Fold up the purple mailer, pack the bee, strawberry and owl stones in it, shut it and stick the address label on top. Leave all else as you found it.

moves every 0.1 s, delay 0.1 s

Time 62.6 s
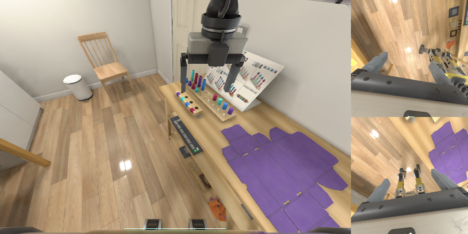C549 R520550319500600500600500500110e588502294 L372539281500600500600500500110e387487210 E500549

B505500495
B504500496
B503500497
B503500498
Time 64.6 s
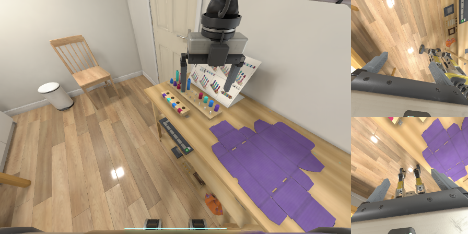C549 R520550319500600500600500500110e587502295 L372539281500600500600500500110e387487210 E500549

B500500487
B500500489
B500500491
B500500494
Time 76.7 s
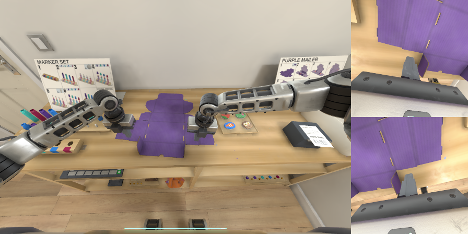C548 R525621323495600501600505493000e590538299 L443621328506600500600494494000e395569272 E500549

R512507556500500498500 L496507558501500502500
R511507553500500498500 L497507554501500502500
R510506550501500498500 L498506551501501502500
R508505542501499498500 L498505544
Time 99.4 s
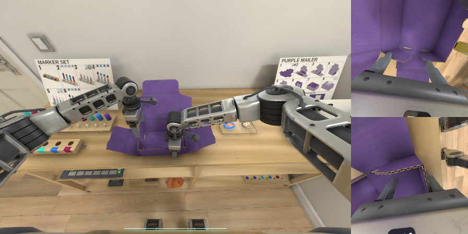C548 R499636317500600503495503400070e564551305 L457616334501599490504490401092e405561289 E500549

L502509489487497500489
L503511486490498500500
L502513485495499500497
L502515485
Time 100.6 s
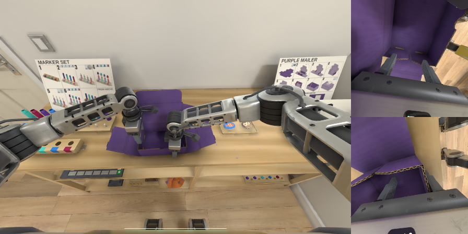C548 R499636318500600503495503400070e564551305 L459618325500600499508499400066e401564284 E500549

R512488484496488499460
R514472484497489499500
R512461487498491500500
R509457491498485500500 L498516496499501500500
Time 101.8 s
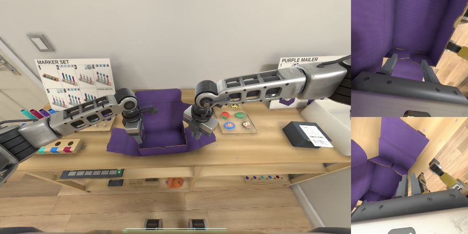C548 R522606316500600500579500439009e589529300 L459619325500600501508501400063e400564283 E500549

R536505524500464499491
R538507525499465500500
R538510523499467500500
R532514515500478499500
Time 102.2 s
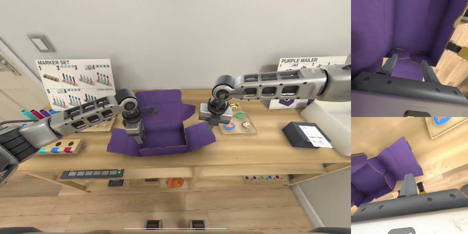C548 R538608326500600500599500486000e598529294 L459619325500600501508501400063e400564283 E500549

R523516508501490499500
R511511503
R503505501
hold
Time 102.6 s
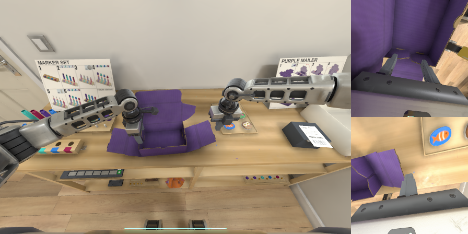C548 R549613330500600500600500507000e603532291 L459619325500600501508501400063e400564283 E500549

hold
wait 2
R499501502
R498501503
hold
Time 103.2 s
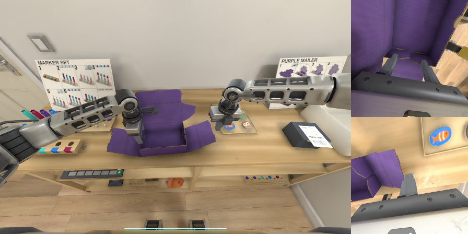C548 R549613330500600501600500507000e603532291 L459619325500600501508501400063e400564283 E500549

hold
hold
R499515505499498500500
R497527508499497500500
R490514506
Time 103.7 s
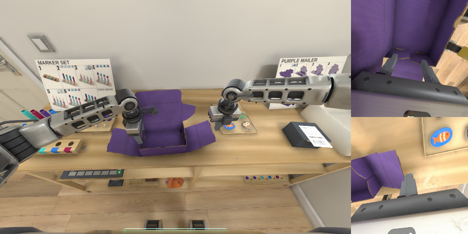C548 R548616331500600500600500508000e601533292 L459619325500600501508501400063e400564283 E500549

R482491502
R473478499500500501500
R467478498500500503514e488489509
R469482498501500505500
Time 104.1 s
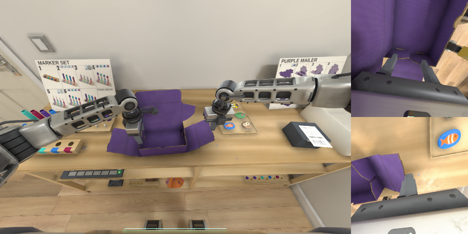C548 R542615332500600500600500509000e597534295 L459619325500600501508501400063e400564283 E500549

R477486498501500507518
R482487500502500510500
R482490501503500512513
R479492501504499512500
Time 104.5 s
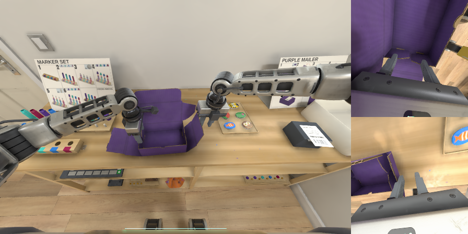C548 R532607331490600502599510510029e596530296 L459618325500600501507501400063e400564283 E500549

R476495501504499512512
R474499502503499512500
R473503502503499512511
R473508503504499511500
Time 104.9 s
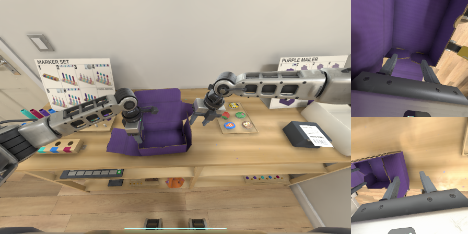C548 R522604331473596507596526512053e598533294 L459618325500600501507501400063e400564283 E500549

R475512503504499510508
R480514504504499508500
R483516505504499506500 L499515496
R485519506503499503500
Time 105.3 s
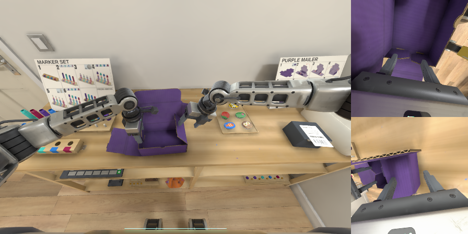C548 R512608332459590511591539515072e596538295 L459618325500600501507501400063e400564283 E500549

R487520506502500501496
R489520505502501498500e484507508
R491520505501502495496e482505509
R493519505501502492500e480503510
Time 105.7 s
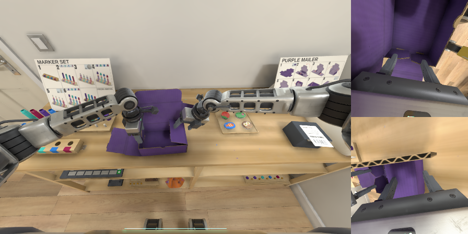C548 R507616334457589515590541518068e592543297 L459619325500600501507501400063e400564283 E500549

R496520504501502490491 Le499502498
R498520503501503488500
R500520502501503486495
R502517501501503486500
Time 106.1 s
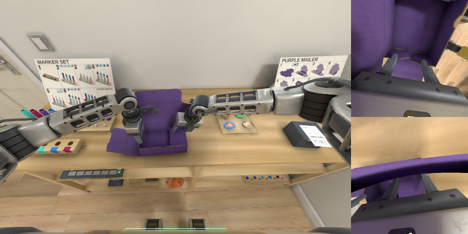C548 R505623335467593517594530516055e583544301 L459618325500600501507501400063e400563283 E500549

R503515501501503486490
R505515501501503486493
R503516501501503487490
R504514501501502492490
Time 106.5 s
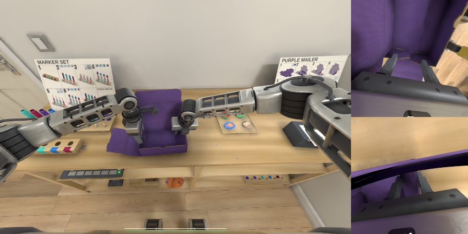C548 R506630335491598520599507511044e572545304 L459619325500600501507501400063e400563283 E500549

R503508501500501497471
R504504501
R506500501500500500476
R507497501
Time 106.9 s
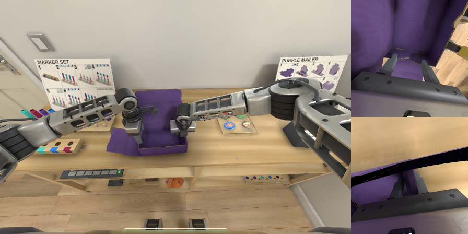C548 R507633335498598521600500509028e569546305 L459619325500600501507501400063e400563283 E500549

R507496501
R503497501
hold
hold
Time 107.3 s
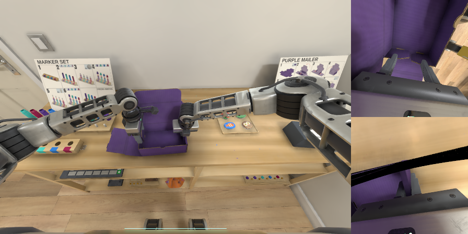C548 R510632335498598521600500509009e572545304 L459618325500600501507501400063e400563283 E500549

hold
R501499502510500502500
R501499502520500503500
R500502500523499503497
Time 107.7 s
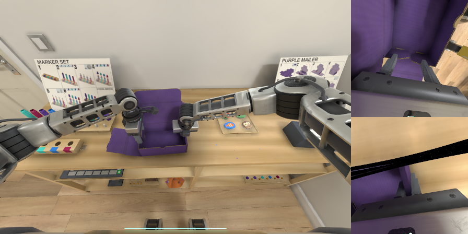C548 R510632336499596526600499509010e572545304 L459618325500600501507501400063e400563283 E500549

R499507499521499503504
R498512497513499502500
R498518495505498501500
R498519495
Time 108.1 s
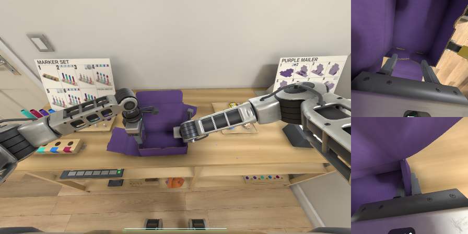C548 R510632337496585552600500507010e574548303 L459619325500600501506501400063e400563283 E500549

hold
hold
hold
R498517495
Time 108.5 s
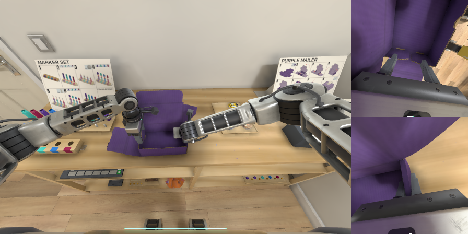C548 R510633338497586552600500507010e573548304 L459619325500600501506501400063e400563284 E500549

hold
hold
R498513495 L496502496498497500500
R498510495 L495488495499493500487
R499509496 L490475495500482500500
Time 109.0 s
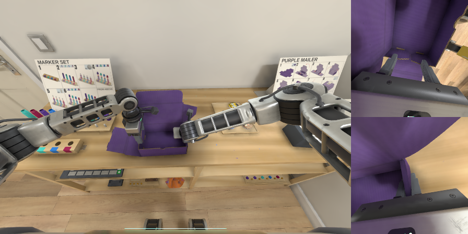C548 R510633337497586552600499508010e574548303 L459618325500600501507501400063e400563283 E500549

L485467493501472500484
L481474492500467500500
L479483492500466500486
L478490494500465500500
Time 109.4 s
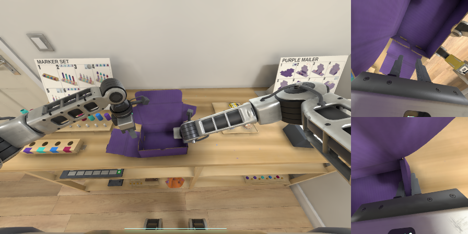C548 R510632337495586551600500509010e574548303 L453607321500600500542500409034e394560279 E500549

L477494495499465500491
L475500498499465500500
L473504501500466501497
L470508504500466501500
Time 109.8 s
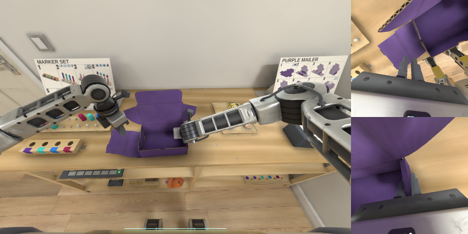C548 R510633336495586551600500509009e574548303 L443604318500600500582500442011e388558273 E500549

L468512505500465500494
L465515506500465500500e487494482
L465517505500468500500
L470518502500479500500
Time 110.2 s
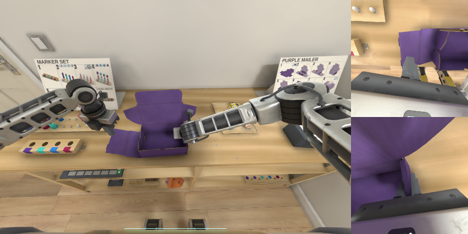C548 R510633336495586551600500509009e574548303 L429608320500600500600500490000e383557265 E500549

L478518500500491500500
L488511500
L496504500
hold
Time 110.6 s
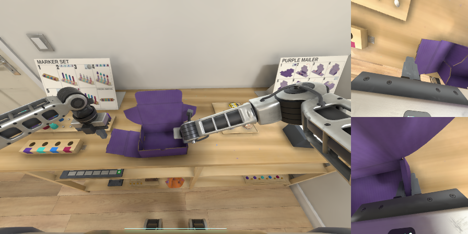C548 R510633336495586551600500509009e574548303 L420615320500600500599500510000e380556260 E500549

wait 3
L501499500
hold
L501500500
hold
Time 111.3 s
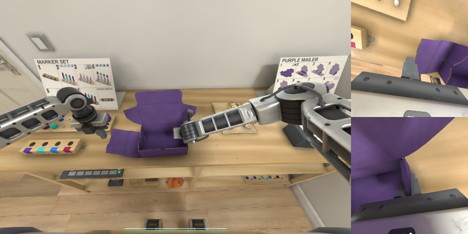C548 R510633336495586551600500509009e574548303 L420615320500600500600500510000e380555260 E500549

hold
L502515498500501500500
L505526496
L510513497500501500500
L515491500
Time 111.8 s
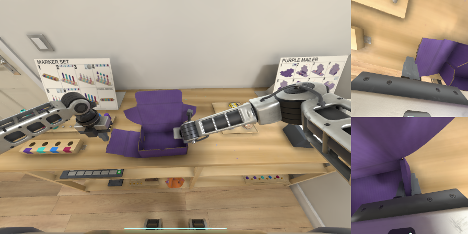C548 R510633336495586551600500509009e574548303 L421620319500600500600500509000e381557260 E500549

L519479502
L523478502
L525483502500500498500
L525489502500500497514
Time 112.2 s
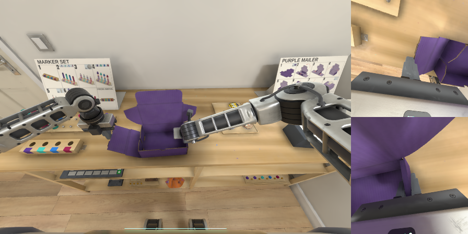C548 R510633337495586551600500509009e574548303 L427613320499600500600501509000e383558263 E500549

L522491502501501495500
L518488502502501493517
L516487502504500491500
L517489503505500490513
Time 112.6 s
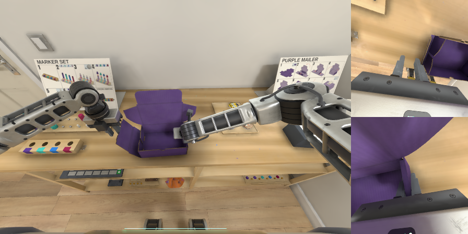C548 R510633336495586551600500509009e574548303 L436608320506600502600494508028e384559266 E500549

L520493504505500489500
L523495505506501488512
L526499506506501488500
L526502506505501489511
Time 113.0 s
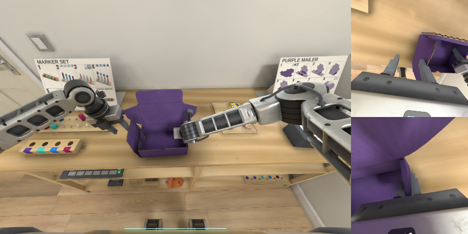C548 R510633336495586551600500509009e574548303 L445605321522597510597478506053e384559264 E500549

L526507507505501490500
L523511507506501491509e503508498
L519514507506501493500
L515516507505501495500
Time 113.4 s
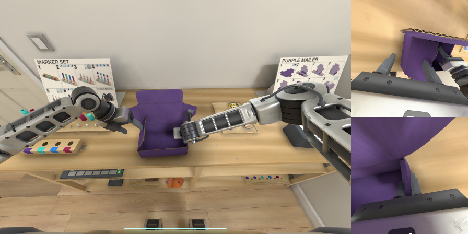C548 R510633336495586551600500509009e574548303 L455607324536592517593463502072e385563264 E500549

L513519507504500497500
L512520507503500499496
L510519507501500502500
L508519506500499505494
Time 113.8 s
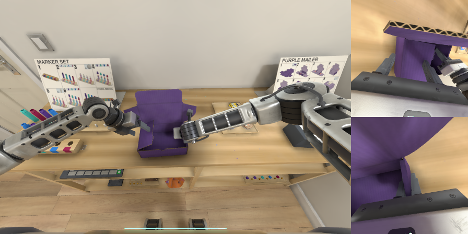C548 R510633336495586551600500509009e574548303 L461614327541589522591458499070e388568264 E500549

L506519505500498508500
L504519504499497510491
L502520503499497512500
L501521502499497513494
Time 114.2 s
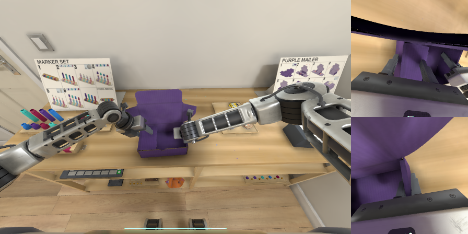C548 R510633336495586551600500509010e574548303 L464621329533592522594466500057e394572268 E500549

L500519501499497513500
L500517499498497513492
L497517499498497513500
L498518499498498512490
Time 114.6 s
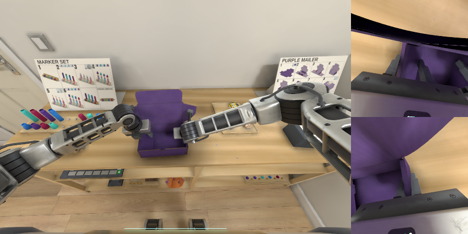C548 R510633336496586551600500509009e574548303 L463628329510597522599489506045e400574273 E500549

L497515499499499507490
L499511499499500501490
L497507499499500499490
L497504498499500500490
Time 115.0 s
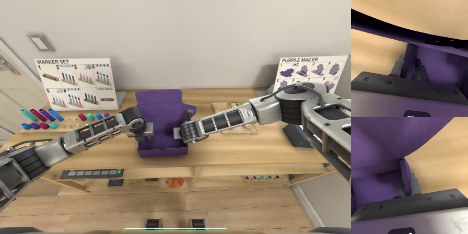C548 R510633337496586551600500509010e574548303 L461632329498598521600500508031e404576275 E500549

L494502498499500500490
L493499498499500500490
R500509497 L493499498499500501490
L495499500499500502490
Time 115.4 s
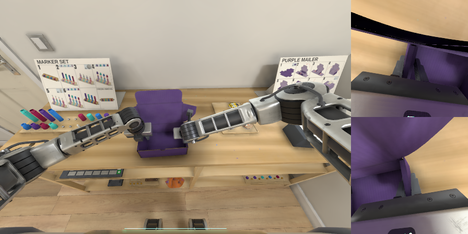C548 R510633336495586551600500509009e574548303 L460632329500598521600498509025e402575274 E500549

L496500500500500502490
L497500501500501502490
L498501501500501502491
L499501501500500501492
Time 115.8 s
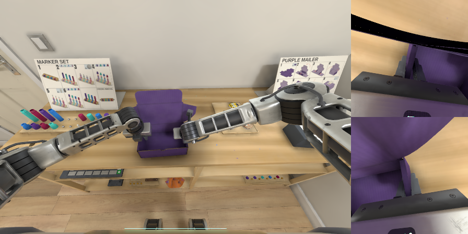C548 R510633336495586551600500510009e574548303 L459631328499598521600499509017e402575274 E500549

L500501500500500501500
L500500500
hold
L501501500500500501515
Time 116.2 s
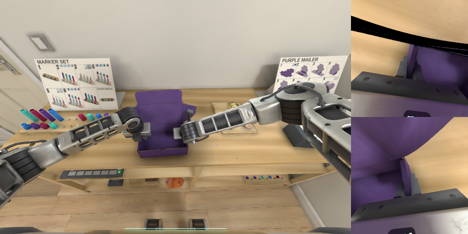C548 R510633336495586551600500509009e574548303 L459632328499598521600499509013e402575274 E500549

L501502500
L501504500
L500506500
L498507500500500500496
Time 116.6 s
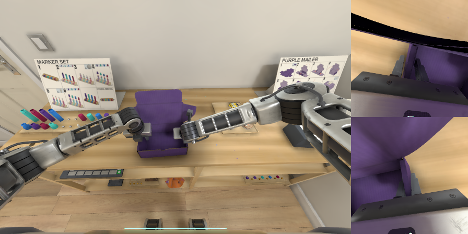C548 R510633336495586551600500509009e574548303 L459632328498598521600500509028e402576274 E500549

L495504499
L492502499500500501488
L491502500
L493501501500500501492
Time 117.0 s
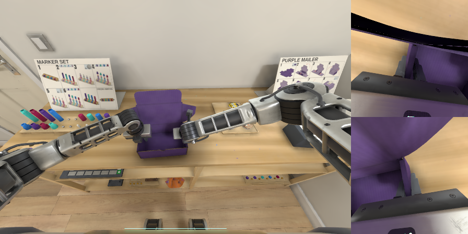C548 R510633336495586551600500510010e574548303 L458633328499598521600499508016e401576273 E500549

L496500501499499502492
L500499502499499502495
L501497502500500500495
L502497502500500500495
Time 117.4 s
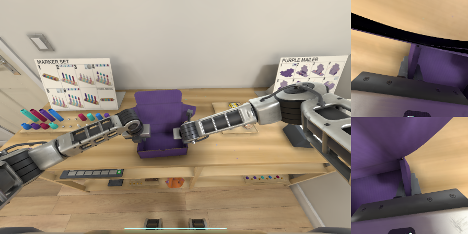C548 R510633336495586551600500510009e574548303 L458633328498598521600500509009e402576273 E500549

hold
hold
L501498501511500500505
L501498501521500501500
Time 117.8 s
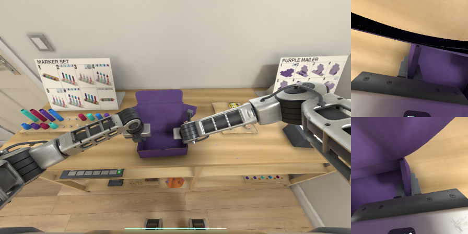C548 R510633336495586551600500509009e574548303 L458633328497598520600501509009e402576274 E500549

L502501500525501501500e488504480
L503506499522502501500
L503511498514502500500
L504516495
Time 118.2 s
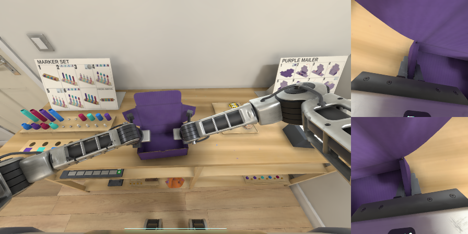C548 R510633335494586551599500511010e575548303 L457632329494587549599501510010e398577267 E500549

L504518494
hold
hold
hold
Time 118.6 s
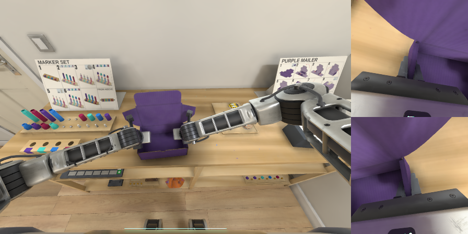C548 R509633336494586551599501511009e574548303 L457633330494585552599501511010e398578267 E500549

R499505505503501500500 L501510501501501499500
R496501510503500500500 L498503508501500499500
R495500517 L497501516
R495500520 L497500519
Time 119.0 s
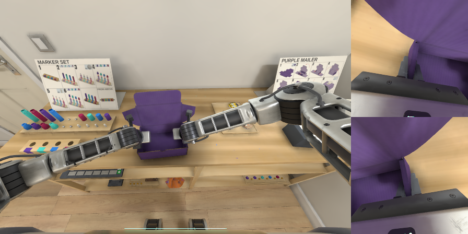C548 R509633337494586551599500511009e573548304 L457632331494585552599500511009e398578267 E500549

R497499512 L499500512
R499499505502500500517 L500500504501499500516
R499497502 L500498501
R499494501 L501496500
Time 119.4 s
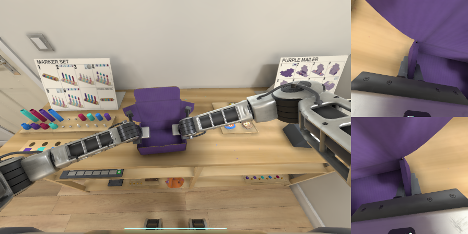C549 R508632341494585552599500511017e572547303 L456632335494585552599500511011e399577268 E500549

R500483499499500500500 L500492499500500500500
R500469496496500500500 L500487498498500500500
R501454493493500500500 L500482497497500500500
R506447492490500499515 L500478497497500500500e496490507
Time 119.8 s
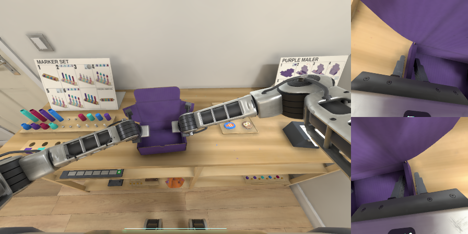C549 R508625340494586550599500511026e574542304 L456628335494586551599500511025e398576268 E500549

R524457494487501499500 L500476496496500500500
R544475496485503499534 L500476496496500500500
R558492499484504499500 L501476497496500500500
R563501501485504499512 L500477496496500500500
